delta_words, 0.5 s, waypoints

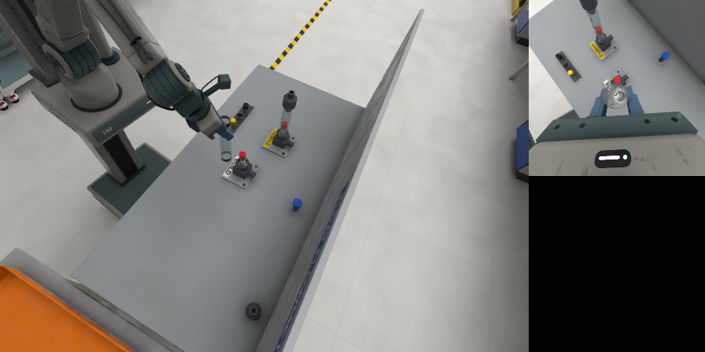R -57 557 475, 44 86 25, 48 1 -88, 31. Camera 1664, 7 85 52, 100 -9 0

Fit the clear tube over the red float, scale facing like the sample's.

R right 49 down 12 away 28 tipaway 0 close 31
